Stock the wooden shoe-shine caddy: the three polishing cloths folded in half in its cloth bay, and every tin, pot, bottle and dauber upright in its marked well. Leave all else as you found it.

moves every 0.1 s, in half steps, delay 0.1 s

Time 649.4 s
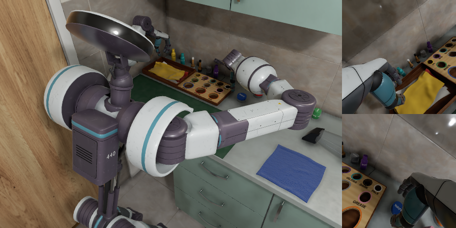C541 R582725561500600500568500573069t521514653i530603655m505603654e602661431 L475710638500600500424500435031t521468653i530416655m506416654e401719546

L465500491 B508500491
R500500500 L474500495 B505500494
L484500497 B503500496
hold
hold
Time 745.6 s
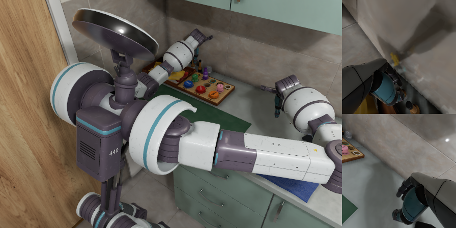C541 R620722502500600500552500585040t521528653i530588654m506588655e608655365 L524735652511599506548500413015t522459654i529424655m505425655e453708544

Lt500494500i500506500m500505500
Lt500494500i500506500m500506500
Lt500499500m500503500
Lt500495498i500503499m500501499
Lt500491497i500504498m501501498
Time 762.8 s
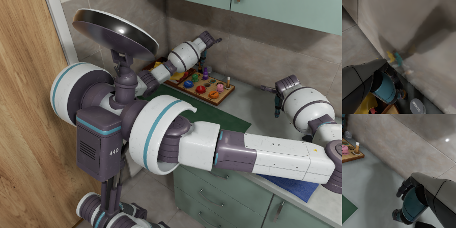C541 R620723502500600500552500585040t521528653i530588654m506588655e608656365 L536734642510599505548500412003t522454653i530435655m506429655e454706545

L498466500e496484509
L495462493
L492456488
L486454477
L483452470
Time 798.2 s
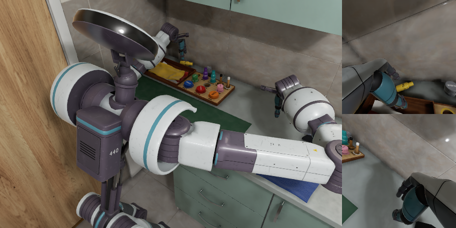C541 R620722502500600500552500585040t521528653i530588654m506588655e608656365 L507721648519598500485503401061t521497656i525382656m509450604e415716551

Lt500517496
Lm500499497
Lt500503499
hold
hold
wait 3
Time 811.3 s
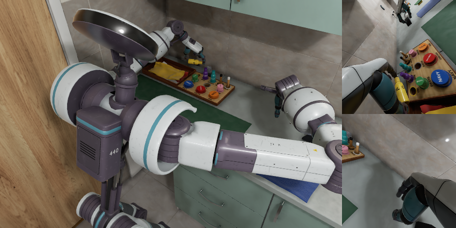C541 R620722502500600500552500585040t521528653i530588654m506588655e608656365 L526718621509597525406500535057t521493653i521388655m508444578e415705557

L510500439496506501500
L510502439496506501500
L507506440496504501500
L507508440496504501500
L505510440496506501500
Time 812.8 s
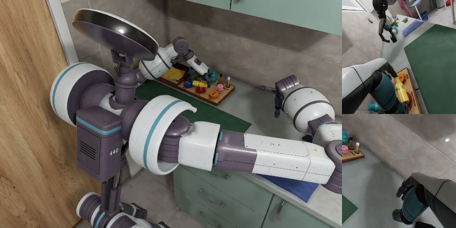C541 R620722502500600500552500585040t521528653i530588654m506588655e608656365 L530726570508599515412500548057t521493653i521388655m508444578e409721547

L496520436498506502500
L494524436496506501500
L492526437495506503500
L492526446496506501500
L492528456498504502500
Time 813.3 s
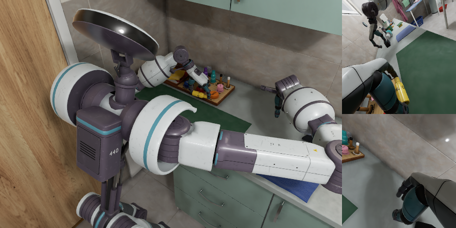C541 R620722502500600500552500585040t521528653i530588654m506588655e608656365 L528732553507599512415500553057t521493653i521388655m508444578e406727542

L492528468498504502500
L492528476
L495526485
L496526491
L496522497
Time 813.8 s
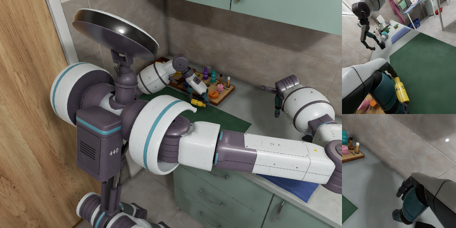C541 R620722502500600500552500585040t521528653i530588654m506588655e608656365 L526740545507599510416500555057t521493653i521388655m508444578e402732538

L498518498
L500512498
L500506500
L500502500
hold
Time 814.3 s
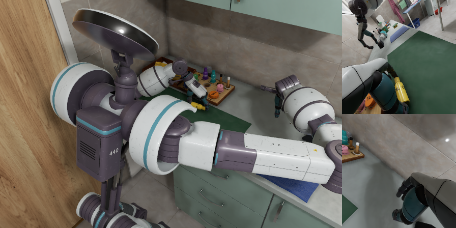C541 R620722502500600500552500585040t521528653i530588654m506588655e608655365 L526744544507599510416500555057t521493653i521388655m508444578e401733537

hold
L500502500
L500504500t500492500i501509501
Lt500497500i500503500
Lt500501500i500499500
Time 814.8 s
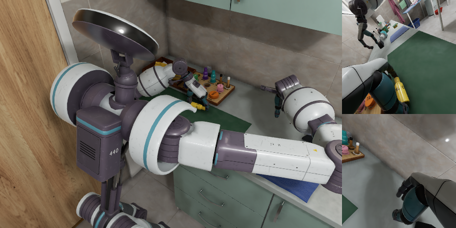C541 R620722502500600500552500585040t521528653i530588654m506588655e608656365 L526744544507599510416500555058t521493653i521387655m508444578e401733537

hold
Lt500501500i500499500
Li500499500
Lt500503500i500497500
Lt500509500i500494500m500501504
Lt500507500i500496500m500502509
Lm500502509
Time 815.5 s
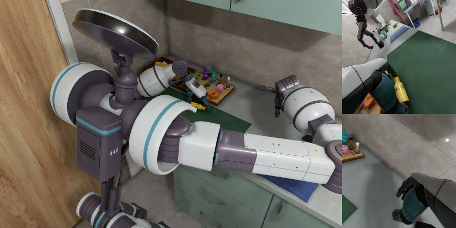C541 R620722502500600500552500585040t521528653i530588654m506588655e608656365 L526745544507599510416500555067t521500653i521381654m508445580e401733537

Li500502500m500501509
Lm500500506
hold
Lm500499502
hold
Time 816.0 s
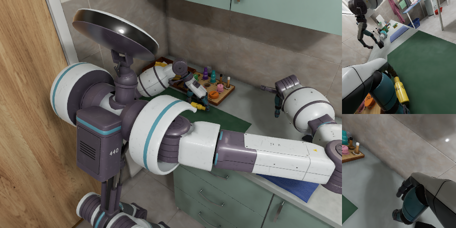C541 R620722502500600500552500585040t521528653i530588654m506588655e608656365 L526745544507599510416500555068t521503653i521382654m508446592e401733537

L500498500
L500490500
L500480500t500499500
L500470500
L500466500
L500472500
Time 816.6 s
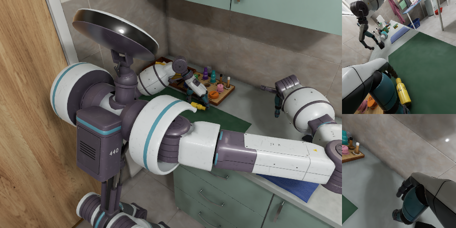C541 R620722502500600500552500585040t521528653i530588654m506588655e608656365 L526740544507599510416500555068t521502653i521382654m508445592e402731539

L500482500500498500500t500499500i500501500
L500488500500496500500
L500490500500494500500t500498500i500502500
L502492500500492500500t500496501i500503501
L502492498498490500500t500493501i500507501m500500497
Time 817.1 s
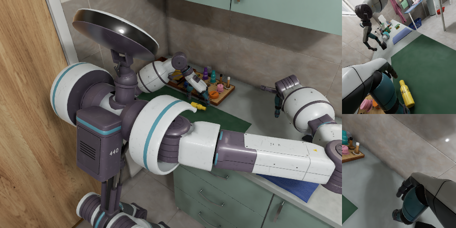C541 R620722502500600500552500585040t521528653i530588654m506588655e608656365 L526735544506599510415500552065t521500653i521384655m508445592e403730539

L502494498498486500500t500499500i501500500m500500501
L502494498498484502500t500498500i500502500m500501500
L502494498498482502500t500502499i500497499m500500502
L502494498498480500500t500498500i500502500
L503496496498478500500t500497500i500503500
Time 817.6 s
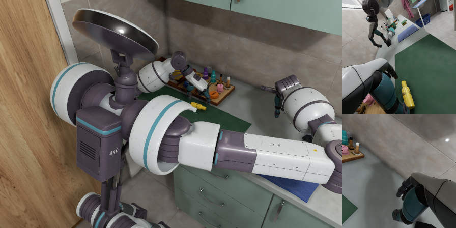C541 R620722502500600500552500585040t521528653i530588654m506588655e608656365 L526733544504600509408501539060t521497653i521387655m508446592e403732538

L502496498498476500500t500498500i500502500
L504496499498474500500t500495500i500505500m500500498
L504498499498472500500t500499500i500501500m500501500
L505498497498468500500t500496500i500504500m500500501
L505498497498466502500t500496500i500504500m500500501
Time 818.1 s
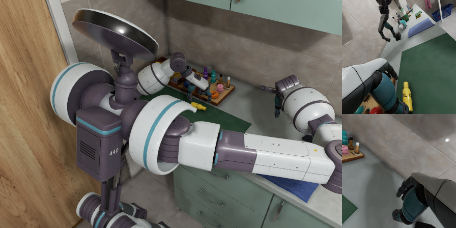C541 R620722502500600500552500585040t521528653i530588654m506588655e608656365 L527733543502600507401501515054t521493653i521391655m508446592e403735535

L505498497498466502500i500503500
L505498497498466500500t500496500i500504500
L505498497498468500500t500497500i500504500
L505498497498470502500t500496500e518516481
L503500496498476502500t500496500i500504500
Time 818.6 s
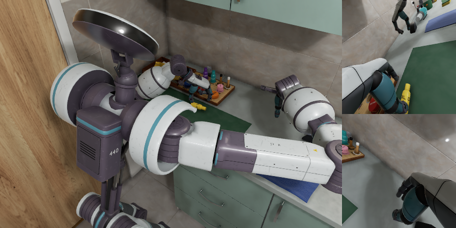C541 R620722502500600500552500585040t521528653i530588654m506588655e608655365 L528732542500600504401501484046t522487653i521397655m508446593e407738531

L502502498500482500500t500496500i500504500
L502500500500490500500t500500499i500501500
Lt500496500i500505500m500500498
Lt500499500i500501500m500501500
Lt500497500i500504499m500500499
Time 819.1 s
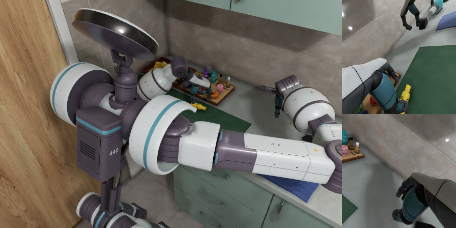C541 R620722502500600500552500585040t521528653i530588654m506588655e608655365 L529732542499600503404500473039t522483653i521402655m508446592e408740530

Lt499500500i500499500m500500501
Li500499500e486484522
Lt500501500e474464542
Le471456547
Le471454545
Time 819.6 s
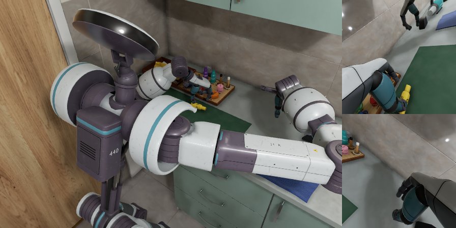C541 R620722502500600500552500585040t521528653i530588654m506588655e608656365 L529732542499600503404500473038t521482653i521402655m508446593e406736534

L498502498e478468530
hold
hold
L500500500500500500500
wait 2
L500502500500494500500t500499500i500501500
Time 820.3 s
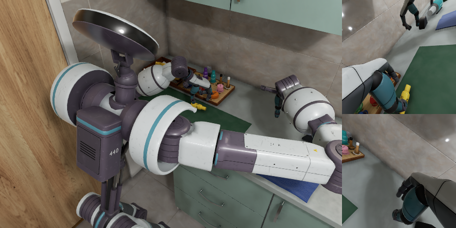C541 R620722502500600500552500585040t521528653i530588654m506588655e608656365 L529732542499600503404500473038t522482653i521402655m508446593e402729540

L502502500500488500500t500498500i500502500
L502504498500484500500t500497500i500503500
L504504499500480498500t500493499i500506499m500500497
L505506497500476498500t500498500i500502500m500500501
L505506497500474500500t500498500i500503500m500500501
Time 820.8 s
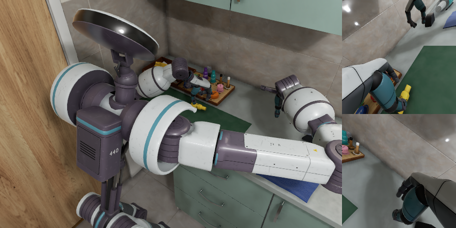C541 R620722502500600500552500585040t521528653i530588654m506588655e608656365 L529733542499600503408500462034t522479653i522405655m508446592e403731539

L504506499500474500500t500496500i501505500m500500499
L504506499500474500500t500498500i500503500m500500501
L502506498500476500500m500500501
L504506499500476500500t500496500i500504500m500500499
L504506499500474500500t500498500i500501500m500499500
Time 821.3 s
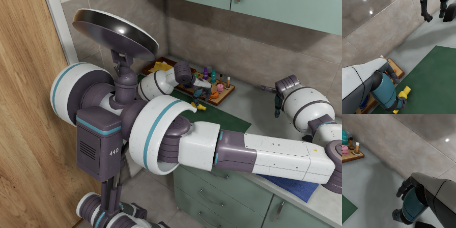C541 R620722502500600500552500585040t521528653i530588654m506588655e608656365 L530735541499600501421500439028t521476653i522409655m509446593e409736534

L505506497500474500500i500502500
L505506497500474500500t500495499i501505499m500500499
L505506497500474500500t500498500i501503500m500500501
L502506498500476500500t500500501i500501500
L502506498500478500500t500497500i500503500m500500499
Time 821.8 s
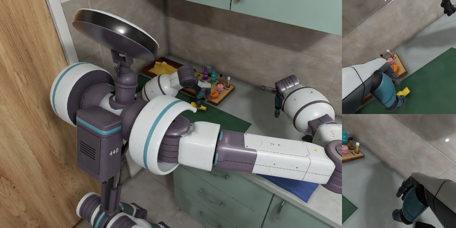C541 R620722502500600500552500585040t521528653i530588654m506588655e608656365 L531736540500600500436500423020t522471652i523414654m509446591e414739530

L502504498500482500500t500499500i500501500m500500501e515502495
L502502498500488500500t500498500i500501500
L502500500t500495499i500504499m500500499
L500502500500498500500t499500500i500499500m500500501
L500500500t500496500i500503500m500500499
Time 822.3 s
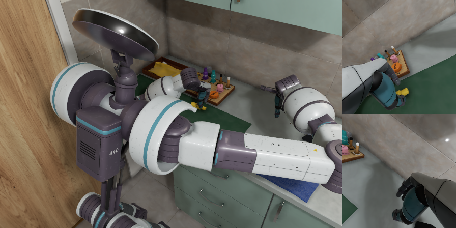C541 R620722502500600500552500585040t521528653i530588654m506588655e608655365 L532737540500600500448500415018t522469653i523416654m509446593e417740528

Lt500502501i500498501m500500501
Lt500498500i500502500
Lt500502500i500498500
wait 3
Le494484519
Le489468539
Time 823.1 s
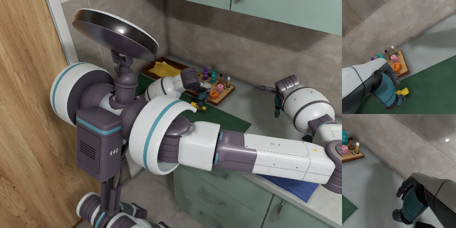C541 R620723502500600500552500585040t521528653i530588654m506588655e608656365 L532737540500600500448500415018t521469653i523415654m509446593e417739530

Le486462542
hold
Le496490509
hold
hold
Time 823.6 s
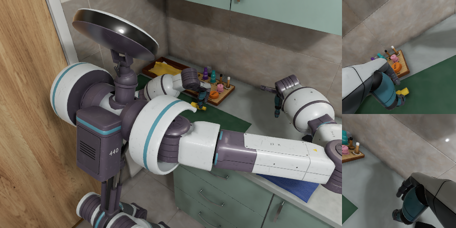C541 R620723502500600500552500585040t521528653i530588654m506588655e608656365 L532737540500600500448500415018t521469653i523415654m509446593e415734536

hold
L502506498
L505512497
L507516495
L505518497
L502520498
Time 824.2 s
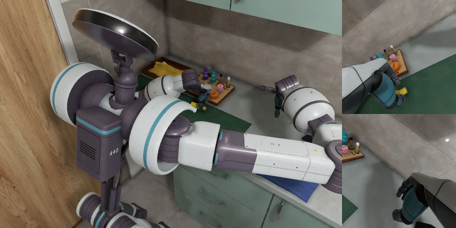C541 R620722502500600500552500585040t521528653i530588654m506588655e608655365 L533740539500600500448500415018t521469653i523415654m509446593e415735534

L500520500
L500516500
L500512500
hold
L500504500
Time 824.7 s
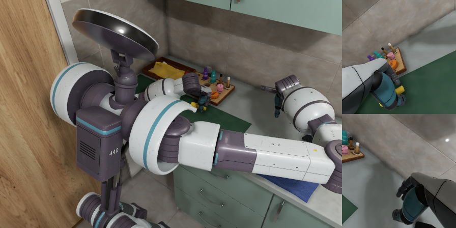C541 R620722502500600500552500585040t521528653i530588654m506588655e608656365 L533744539500600500448500415018t521469653i523415654m509446593e414736533

hold
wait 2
Lt500497500i500502500
Lt500495500i500503500
Li500503500
Lt500496500i500503500
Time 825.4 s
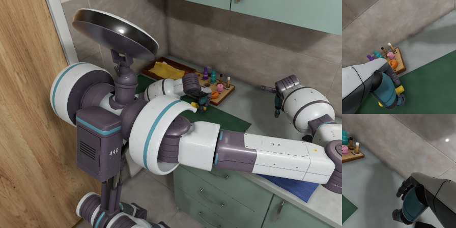C541 R620722502500600500552500585040t521528653i530588654m506588655e608655365 L533744539500600500448500415014t522466653i523417654m509446593e413736533

Lt500497500i500503500
Lt500497500i500503500
Lt499497500i500504500
Lt499496500
Lt500496500i501504500
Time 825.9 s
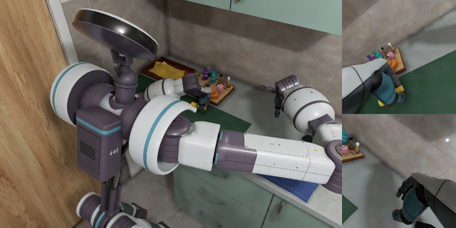C541 R620722502500600500552500585040t521528653i530588654m506588655e608655365 L533744539500600500448500415007t521461653i523421655m509446593e413736533

Lt500501500i500504500
Lt500499499i500502499
Lt500496499i500503499m500500496
Lt501494499
Lm500500496
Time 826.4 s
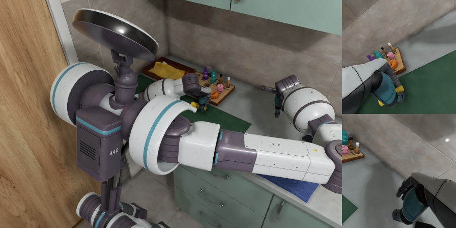C541 R620722502500600500552500585040t521528653i530588654m506588655e608656365 L533744539500600500448500415006t521460653i524423654m509446591e413736533

Li501503499m500500496
Li501504499m500500496
Lm500500496
Li500504499m500500497
hold
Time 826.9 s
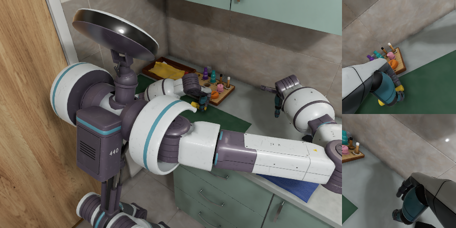C541 R620722502500600500552500585040t521528653i530588654m506588655e608655365 L533744539500600500448500415005t521459653i524423655m509445585e413736533

hold
L500496500
L498490500
L498486502
L495486503
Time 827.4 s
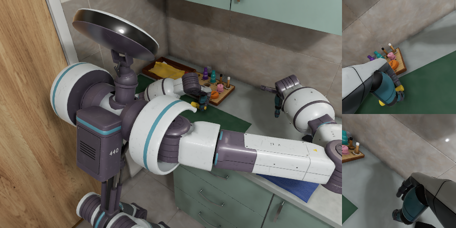C541 R620722502500600500552500585040t521528653i530588654m506588655e608655365 L533743539500600500448500415005t521459653i524423654m509445583e414736534

L495486503
L495486503
L495486503
L493486505e500490510
L493486505e498490512
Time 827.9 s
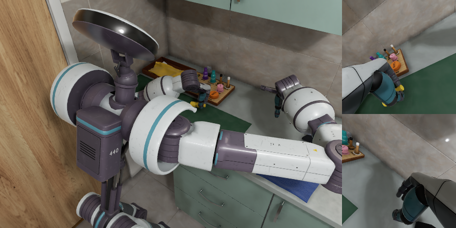C541 R620722502500600500552500585040t521528653i530588654m506588655e608655365 L531739540500600500448500415005t521459653i524423654m509445583e414735534

L495488503
L496490501
L498494502
L498498502
hold
